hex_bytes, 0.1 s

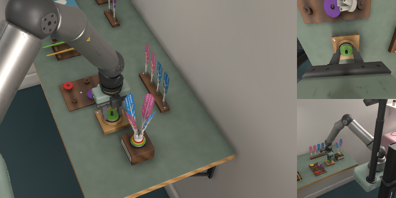R -64 1011 798, 0 100 0, 91 0 42, 39. Camera 1873, 4 76 65, 100 -5 0

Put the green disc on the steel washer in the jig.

8008008008008008008B8
